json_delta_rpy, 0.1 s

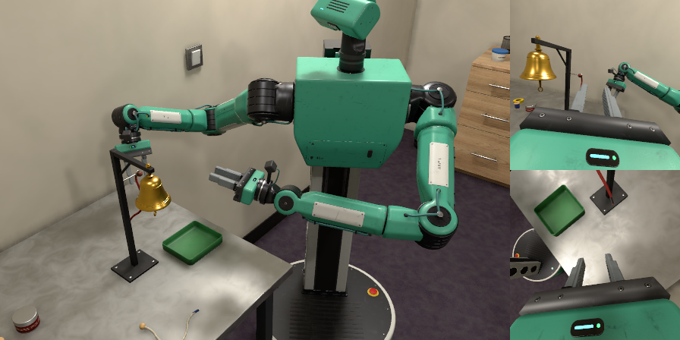R 147 -658 157, 44 22 -87, 45 -89 0, 40. L 330 -366 305, -23 -95 19, -97 22 -6, 31. Camera 1403 -164 987, -85 -8 -52, -9 100 0

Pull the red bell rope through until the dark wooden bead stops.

{"done": true}
